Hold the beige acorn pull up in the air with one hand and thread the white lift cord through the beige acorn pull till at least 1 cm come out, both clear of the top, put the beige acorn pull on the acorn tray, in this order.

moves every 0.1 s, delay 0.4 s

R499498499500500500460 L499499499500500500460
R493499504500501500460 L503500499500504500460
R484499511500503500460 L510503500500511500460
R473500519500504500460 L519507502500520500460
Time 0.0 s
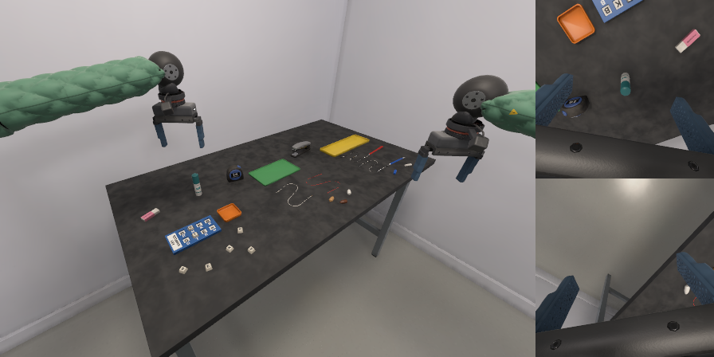C533 R618585375500600500400500506110e689546271 L435576409500600500400500506110e343537323

R464501526500506500474 L526511503500527500460
R459503530500507500500 L532513503500532500467e522505522
R460505530501508500500 L532513503500533500500e523505522
R462507528501508500500 L532511502500533499500e525507523
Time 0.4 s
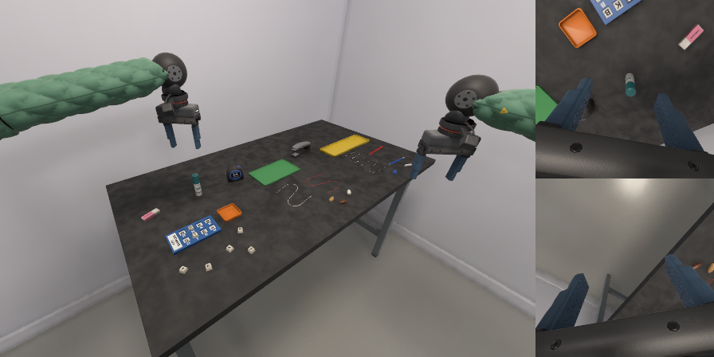C533 R612585379500600500400500509069e687546278 L439577410500600500402500520049e345537326

R463509526501508500500 L532512501500533499500e523509521
R465512525500508500500 L532512502500533499500e524509521
R467513524500507500500 L532512503500533500500e528509523
R468516524501507500500 L533513503501533500500e528510522
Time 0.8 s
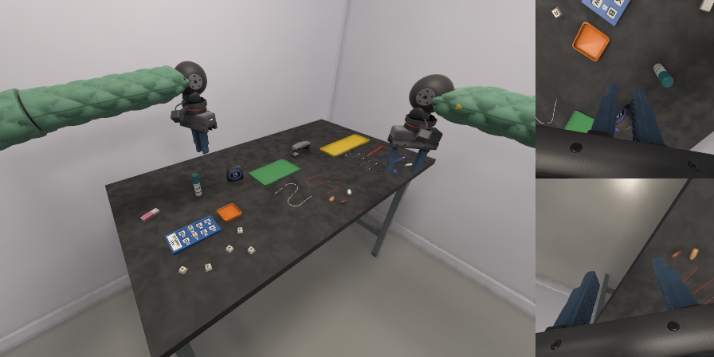C533 R596588391500600500402500520061e678545294 L453583411500600500422500562016e353539333

R471517523501508500500 L532513503501532500500e527509520
R472520521501508500500 L533512502500533500500e528510520
R475521519500508500500 L532511503500533500500e528510519
R476524518501507500500 L532512503500533499500e529512519
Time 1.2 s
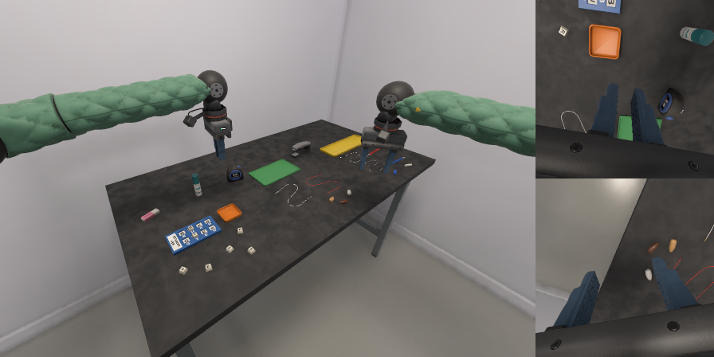C533 R584593401500600499404500529061e670546305 L464588412500600499453500588016e360541338

R477526517501507500500 L532513503500533499500e531511519
R479529516501508500500 L532513502500533500500e531511518
R481530515500508500500 L532512503501532500500e531512517
R485527512500506500500 L528509502501528499500e527510514
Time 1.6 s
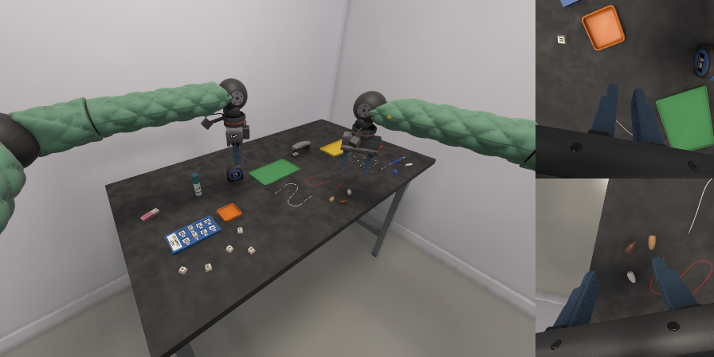C534 R572603410500600500409500541061e659549318 L479594414500600500504500600016e372544346

R489520508501504500500e485509514 L520507501500521499500
R494510504501503500500e489505510 L510503500500512500500
Re491503507
hold
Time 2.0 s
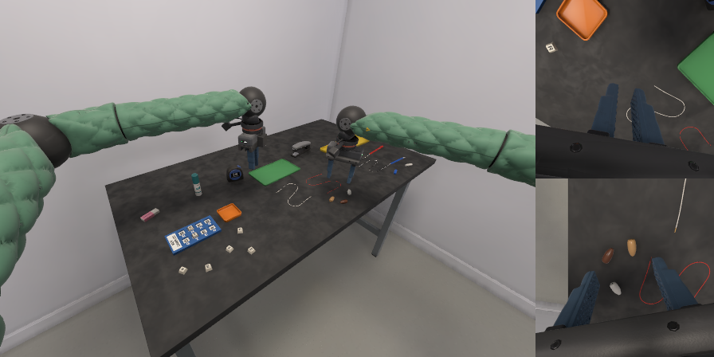C534 R565615416500600499413500549061e654553323 L491599415500600500543500590016e380547351

hold
L499499499
hold
hold
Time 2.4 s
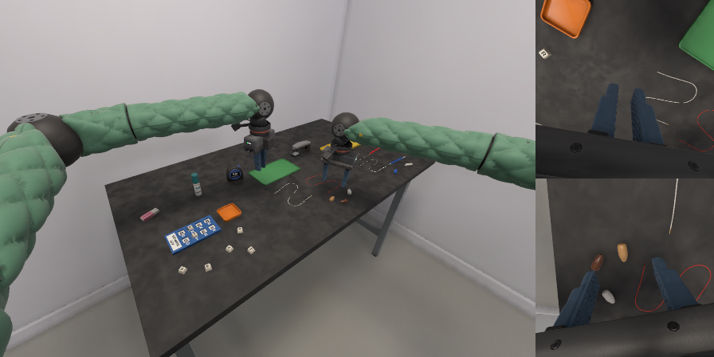C534 R563619418500600500415500552061e651554326 L495601416500600500556500583016e385547353

R498497498 L499498498
hold
hold
hold
R502508500500502500467
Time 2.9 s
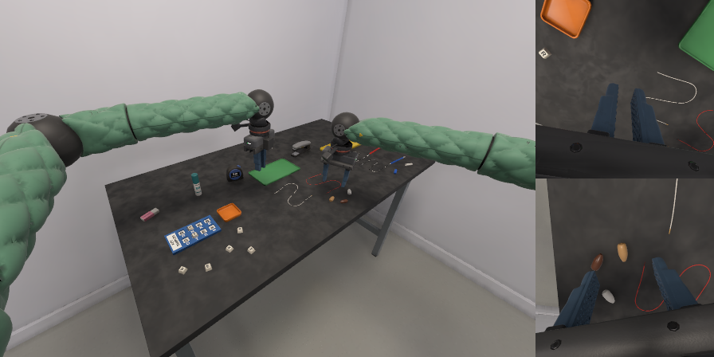C534 R563619418500600500415500552061e651554326 L495601416500600500556500583016e385547353

R504518501500504500500
R506531501500505500500
R505536501500505500500
R503531501500504500500 L499498499
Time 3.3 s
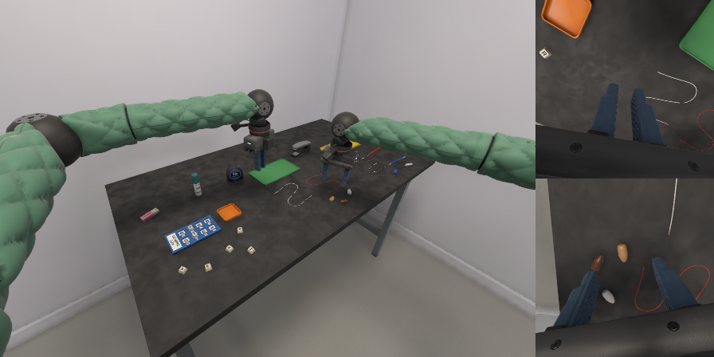C534 R563618418500600500415500552061e651554326 L495601416500600500556500583016e385547353

R500521500
R499509499
hold
hold
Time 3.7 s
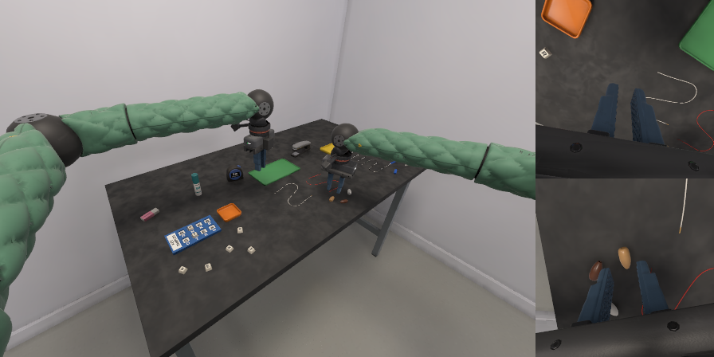C534 R565632419500600500419500558028e651561326 L495601416500600500556500583016e385547353

hold
R499499499
R499501499
R499503499500500499500
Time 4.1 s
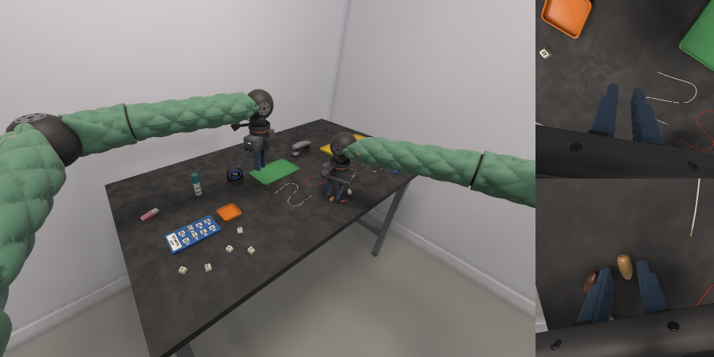C534 R566636419500600500419500559028e651563326 L495601415500600500556500583016e385547353

R499504500
R499504500
R499504499
R499504499
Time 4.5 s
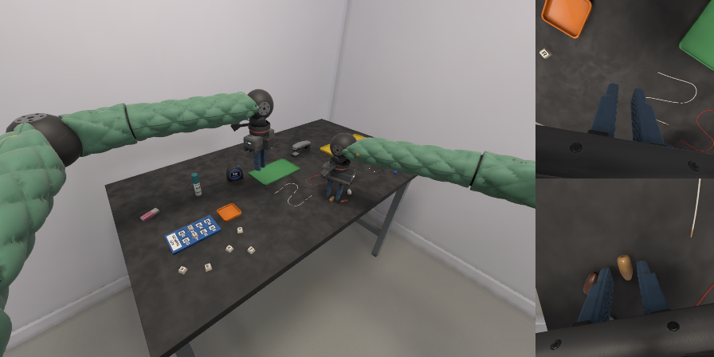C534 R565637419500600500419500559028e650563326 L495601416500600500556500583016e385547353

R499503499
R500503499
R500503499
R499498499
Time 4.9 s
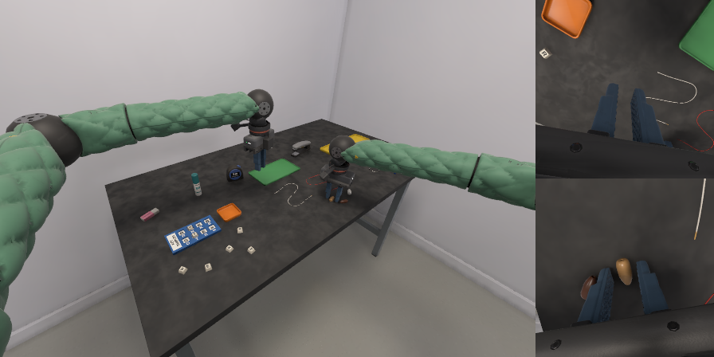C534 R565639419500600500419501559028e650564326 L495601416500600500556500583016e385547353

hold
hold
hold
R500498499
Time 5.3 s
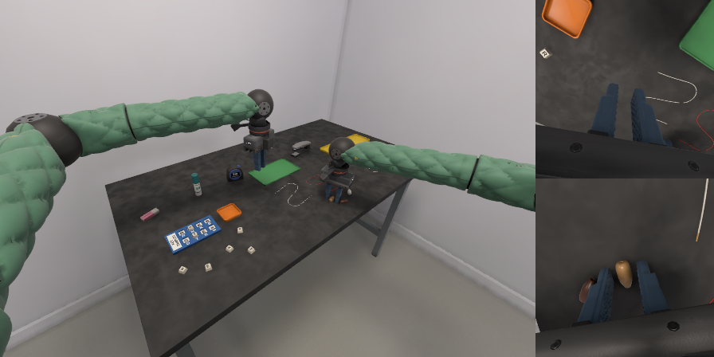C534 R565640419500600500419500559028e650565326 L495601416500600500556500583016e385547353

hold
R500498499500500500472
hold
R500497499
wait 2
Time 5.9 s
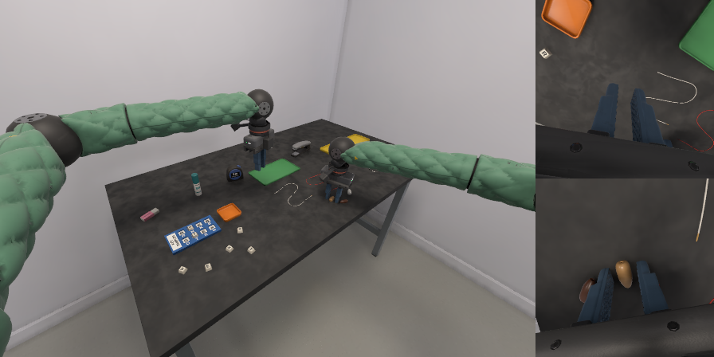C534 R565640419500600500419500559028e650564326 L495601416500600500556500583016e385547353

hold
hold
hold
R499486499 L499499499500500500492
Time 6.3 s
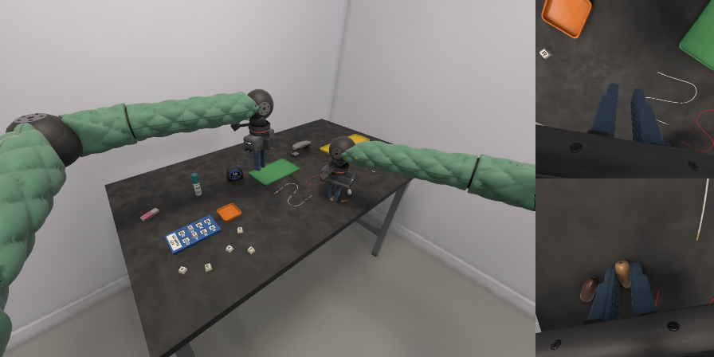C534 R566639419500600500419500559014e650564326 L495601416500600500556500583016e385547353

R499472499501502500500
R498457500501510500500
R497450499501518501500 L501498498500502500500
R496449501504523506500 L513498499500510500500
R496453503508525512500 L526500500500520500500
R496457504511526517500e518497484 L536502500500528500500
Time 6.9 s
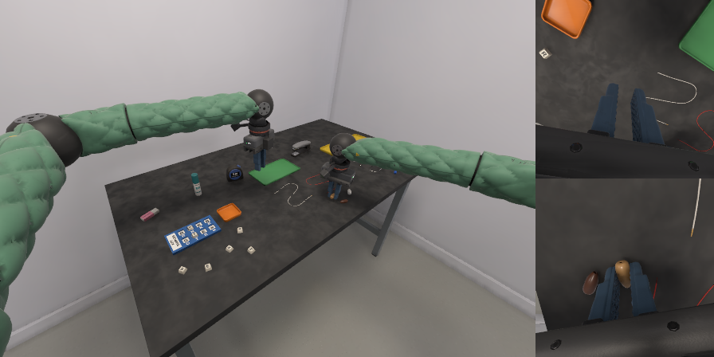C534 R565632419500600501421500561014e651561325 L495601415500600500556501583006e385547353

R495459504512525520500 L537503501500531500500e537505514
R494458504511524522500 L536505501500532499500e536506513
R493458504510523523500e518508480 L533505501501532499500e533508511
R492458504509523524500 L529510499501533499500e532510510
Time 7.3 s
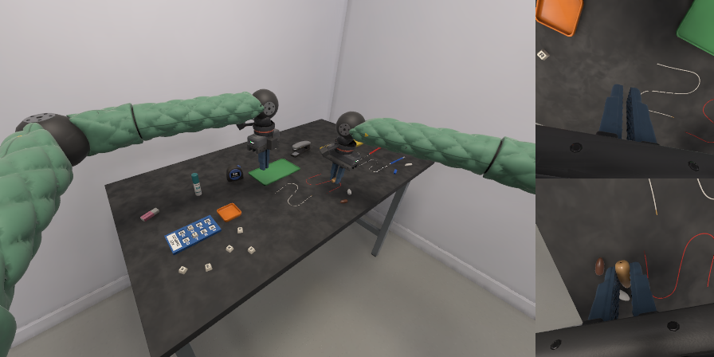C534 R565615420493600507441490580014e655557323 L501601416500600499567501574007e390547355

R492459505507522526500 L527512500500533500500
R492457505506520528500e511511486 L526513500500533500500
R493457506505519529500 L525513501500532499500
R492458504504517529500 L521516500500531499500
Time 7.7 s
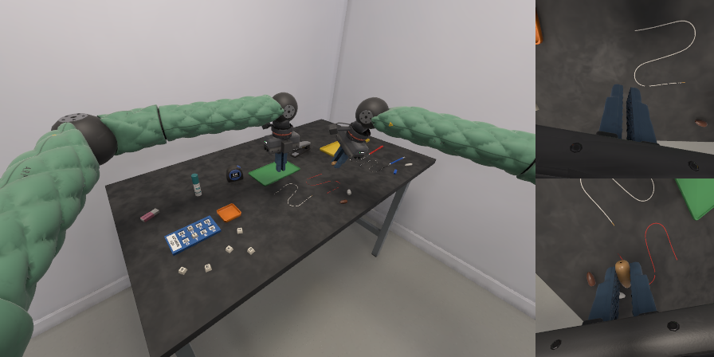C534 R562599422471591528478465591014e663556313 L515604416500600499593501538007e401549360

R493459504503516530500 L518519499500532499500
R492457505502515531500 L516520500501533499500
R493459505501513531500e500512498 L514521499501532499500e521514504
R492458504500511532500e501513497 L512524499501529500500
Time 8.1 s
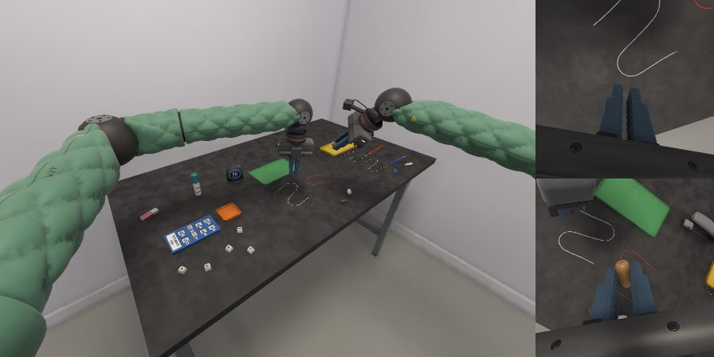C534 R559580425448570549526458587014e671560303 L527610417500600499599500487007e413553363

R493457504500509533500e500515498 L510526500501525500500
R493455504504506532500e498519500 L508531500500515500500
R493455505509503529500e495520504 L506534499
R494462504510501522500e494521505 L502530499
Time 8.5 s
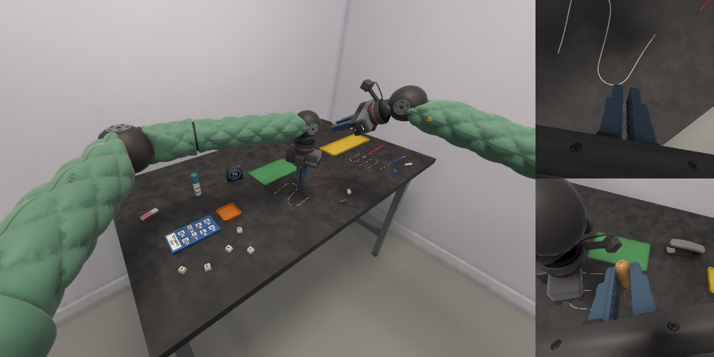C534 R557565427436547561554472579014e673563300 L533618417500600500586500449007e418557364

R495475502509501513500 L500519499
R496487500 L499508499
hold
R497497498501500500500
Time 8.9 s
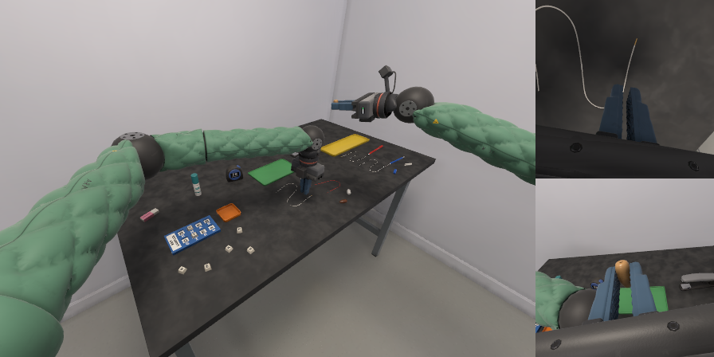C533 R554547429428514568568497573014e674568298 L537631418499600500571500430007e422563365

hold
L500498499
hold
R498499498
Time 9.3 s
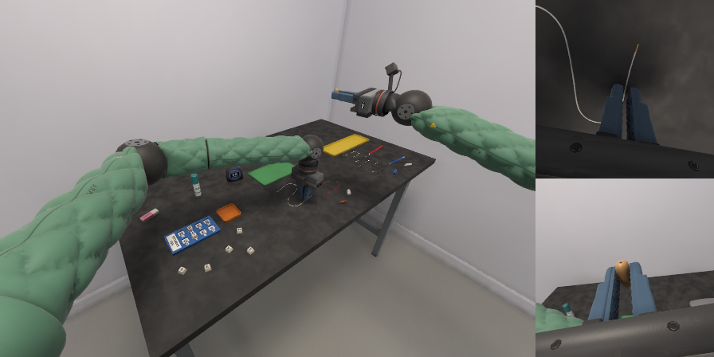C534 R554542430428500569569499572014e673571298 L537637417500600500571500430007e423566364

hold
L499497499
R497498498
hold
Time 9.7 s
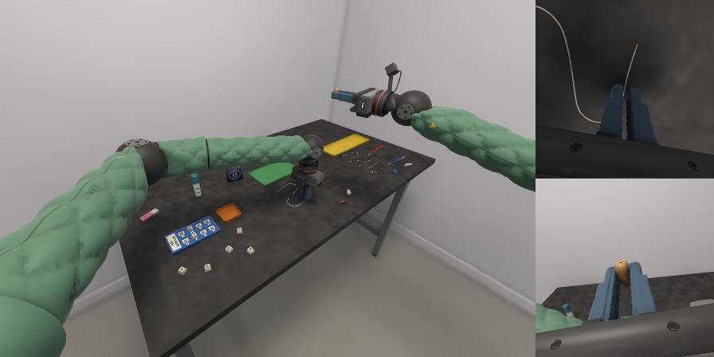C534 R554542430428500569569499572014e673571299 L537637417500600500572500430007e423566364

hold
L499500498
L498501497500499500500
L497503496500498499500
L496503496500498499500
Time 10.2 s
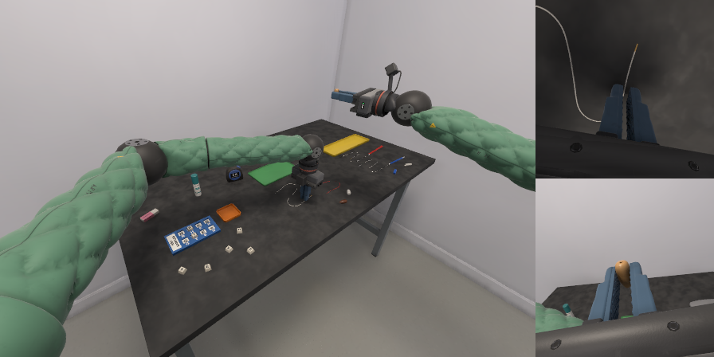C534 R554542430428500569569499572014e673571299 L537637418500600500572500430007e423566364

L496504497500498500500
L498504498
L499504499
L499504499
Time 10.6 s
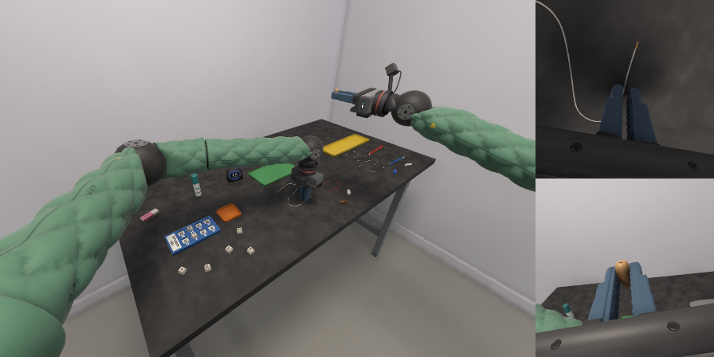C534 R554542430428500569569499572014e673571299 L537638417500600500573500431007e422566364

L499503499
L499498499
hold
hold
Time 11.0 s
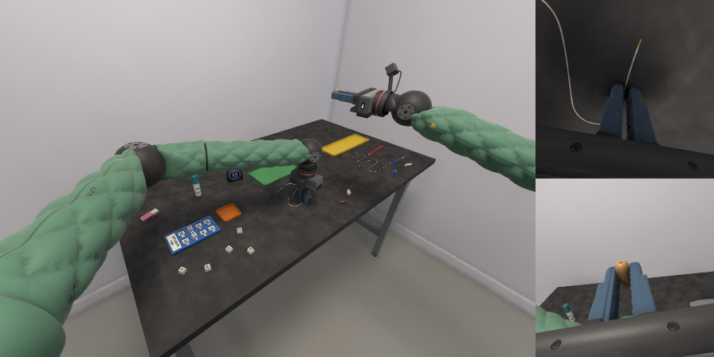C534 R554542430428500569569499572014e673571299 L536640416500600500574500432007e421568364

hold
hold
hold
L499498499500500500497
hold
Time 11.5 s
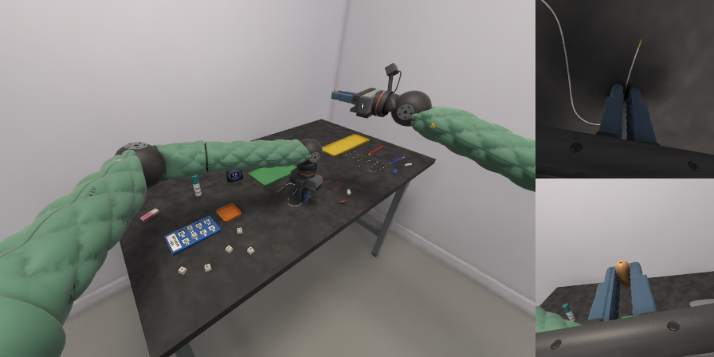C534 R554542430428500569569499572014e673571299 L536640416500600500574500432007e421568364

hold
hold
hold
hold
L499498499
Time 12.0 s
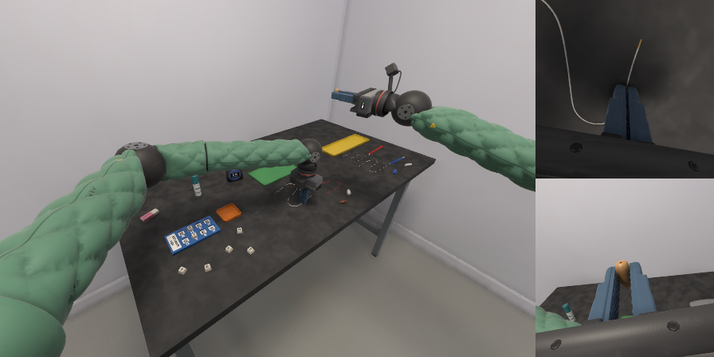C534 R554542430428500569569499572014e673571299 L536640416500600500574500432001e421568364

L499494499
L499488499
L499478499
L499473499
L499480499
L499491499
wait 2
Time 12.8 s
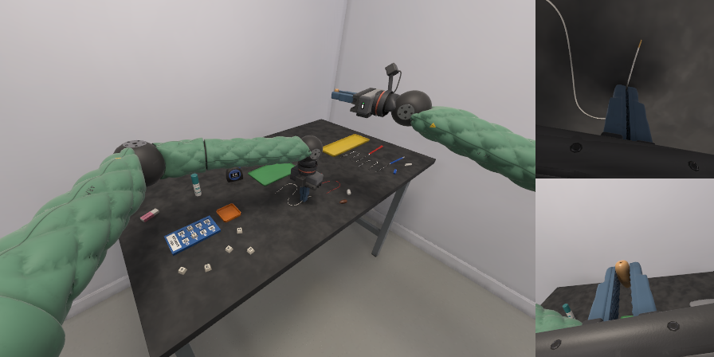C534 R554542430428500569569499572014e673571298 L536634416500600500574500432001e421565364

hold
hold
hold
hold
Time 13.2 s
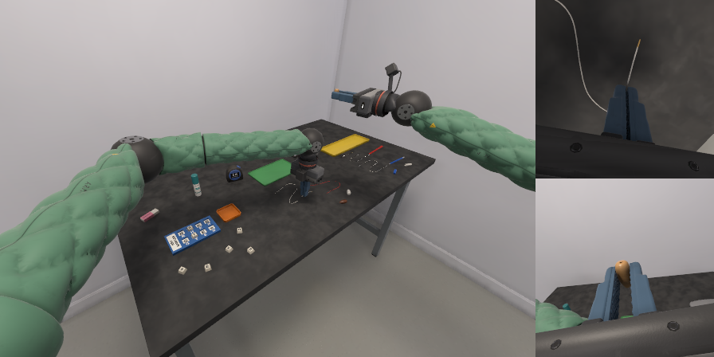C534 R554542430428500569569499572014e673571299 L536631416500600500574500432001e421564364

hold
hold
hold
hold
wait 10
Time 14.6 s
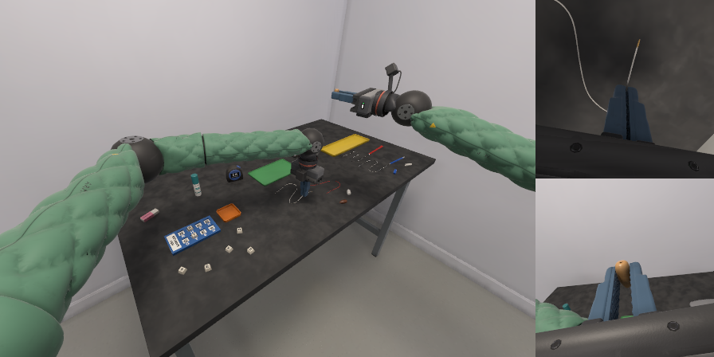C534 R554542430428500569569499572014e673571299 L536631416500600500574500432001e421564364

hold
hold
hold
hold
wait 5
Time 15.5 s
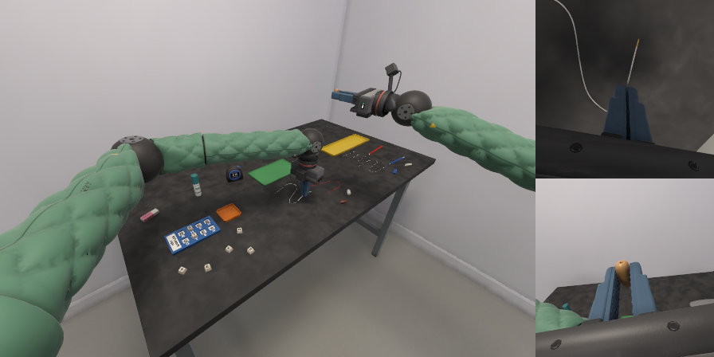C534 R554542430428500569569499572014e673571299 L536631416500600500574500432001e421564364

hold
L495487496
L491474493501498499500e495491500
L487458492501491499500e489480499
L485450491500483500500
L484445493499474500500
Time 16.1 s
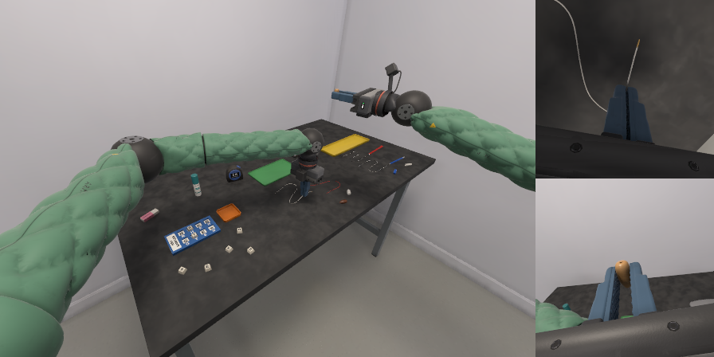C534 R554542430428500569569499572014e673571299 L536631416500600500574500432001e421564364

L486444495499468500500
L487445499500465500500e498476499
L489447501500465500500e498475498
L491448503501466497500e498477498
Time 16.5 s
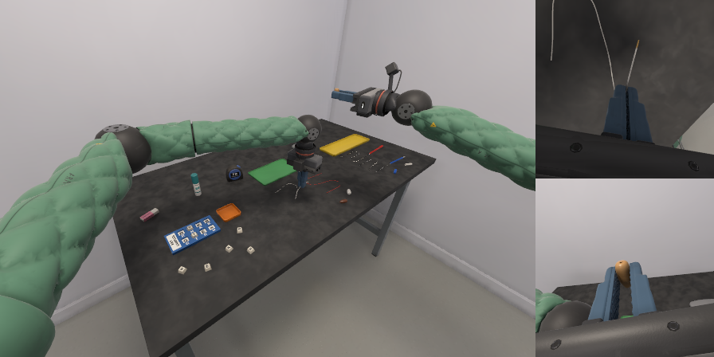C534 R554541430428500569569499572014e673571299 L531613413500600500584500446001e413553363

L493452505503467494500e494484497
L495456507505469489500e489488496
R497498498 L497458509506470485500
L499459511506470483500
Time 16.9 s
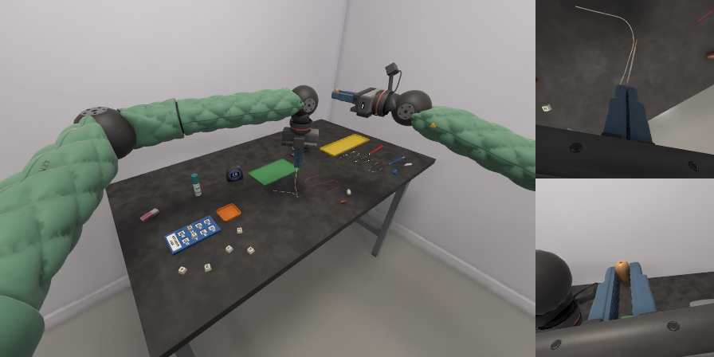C533 R554542430428500569569499572014e673571299 L527592413501600501600499492001e409542362

L500461511505471482500
L502462512504471480500
L502464512502472479500
L503465512501473478500e489505497
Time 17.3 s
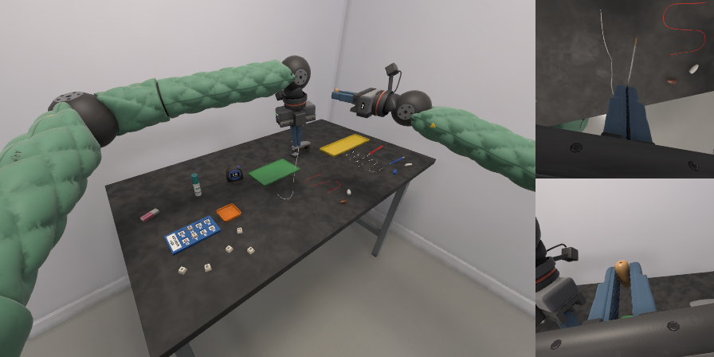C533 R554542430428500569569499572014e673571299 L525574417515598511592482534001e401537359

L503466513499473477500e490505497
L505468512498475476500
L505469512497475475500
L505470512496477474500
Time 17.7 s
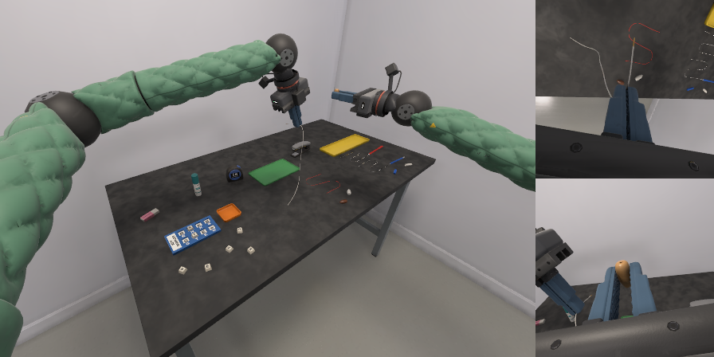C533 R554542430428500569569499572014e674571299 L527559422535590526562458566001e394537356

L506471511495478473500
R498498498 L507473510493479472500e498518501
L507475509492481471500e498520501
L507476507492483471500
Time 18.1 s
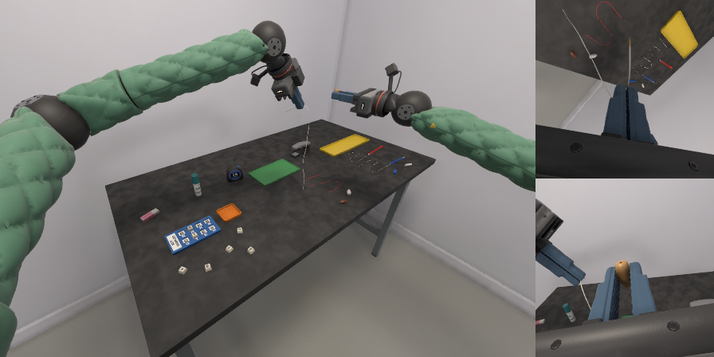C533 R554542430428500569569499572014e674571299 L529547428551577538519446582001e390540355

L508479506491484471500
L509480505490486470500
L510482504490487468500
L510483501494491469500
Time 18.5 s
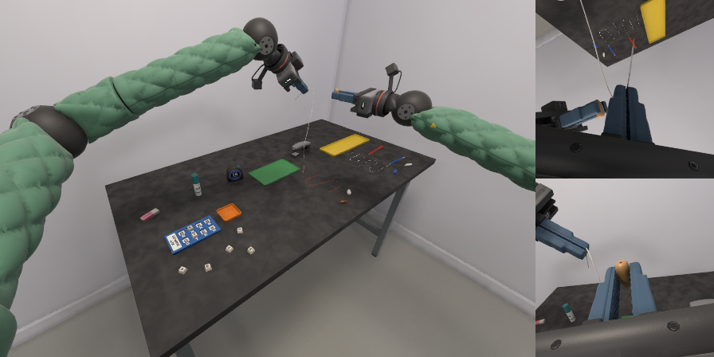C533 R554542430428500569569499572014e674571298 L532537432566558549474457586001e387546355

L513484497499494470500
L518488489506497473500
L521493481511500478500
L517498480509500486500
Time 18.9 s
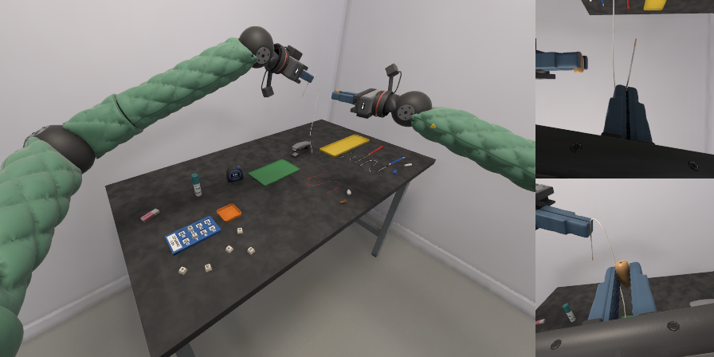C533 R554542430428500569569499572014e674571299 L536529435575535556445486582001e388559355

L511501484505500494500e514527500
L504500490
hold
hold
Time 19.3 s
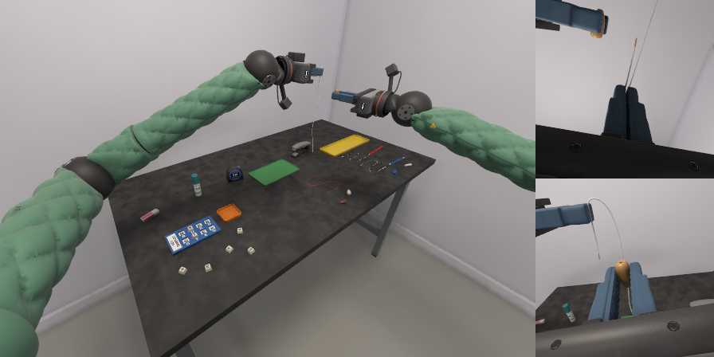C533 R554542430428500569569499572014e674571298 L542525431580506560440500580001e393576356

hold
hold
hold
hold
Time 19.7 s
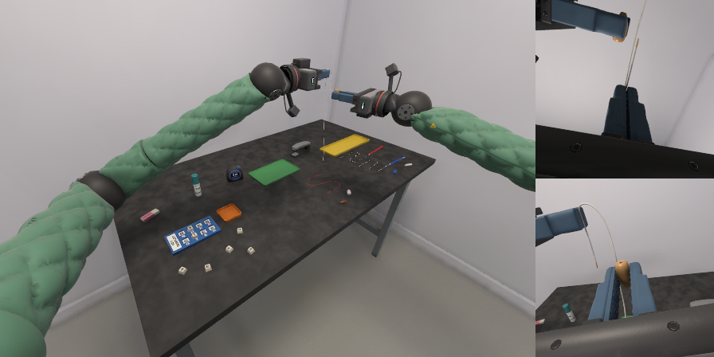C533 R554542430428500569569499572014e674571299 L545526427580500560440500580001e396583355

hold
hold
hold
hold
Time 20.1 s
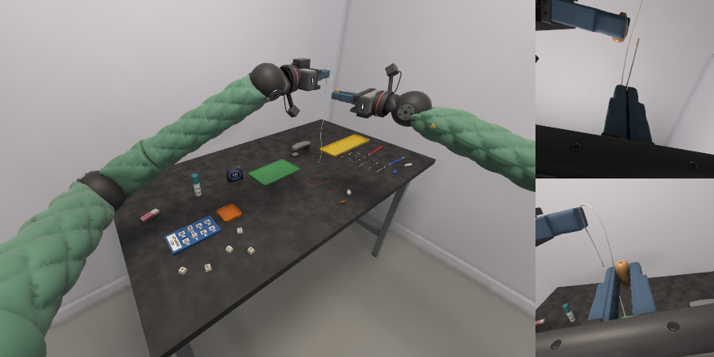C533 R554542430428500569569499572014e674571299 L545526427580500560440500580001e396583355

hold
hold
hold
hold
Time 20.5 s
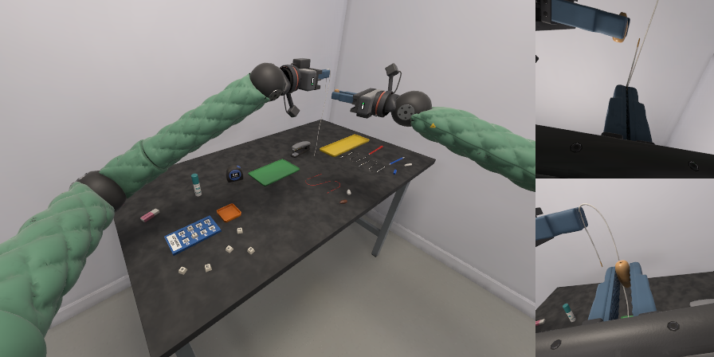C533 R554542430428500569569499572014e674571299 L545526427580500560440500580001e396583355

hold
hold
hold
hold
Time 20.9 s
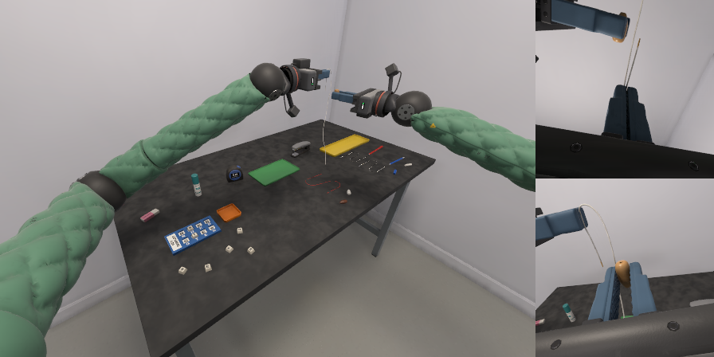C533 R554542430428500569569499572014e674571299 L545526427580500560440500580001e396583355

hold
hold
hold
hold
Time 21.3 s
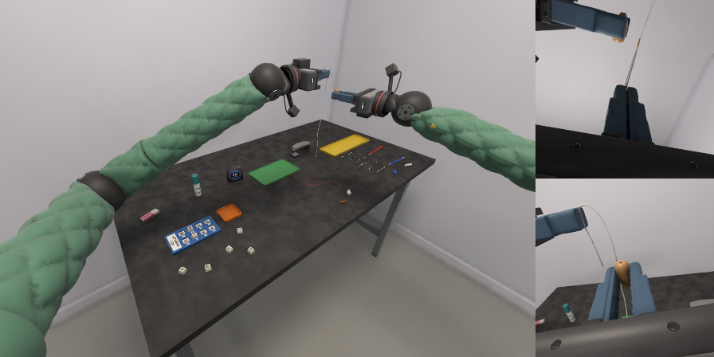C533 R554542430428500569569499572014e674571299 L545526427580500560440500580001e396583355

hold
hold
hold
hold
